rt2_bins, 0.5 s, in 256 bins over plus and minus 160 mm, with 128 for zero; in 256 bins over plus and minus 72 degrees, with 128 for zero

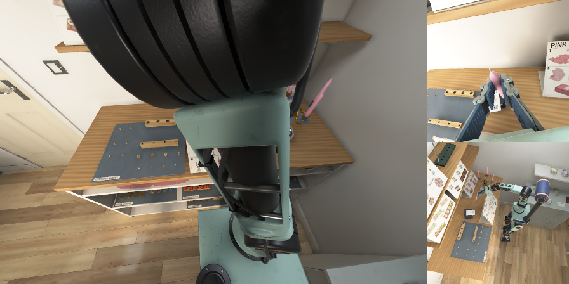R 584 18 379, 82 22 -53, 27 -96 3, 15. Base. Head -7 53. Camera -6 127 715, 60 -7 -80, -11 -99 0

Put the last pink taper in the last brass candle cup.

0 105 34 136 129 125 100 240 128 128 128 128 128
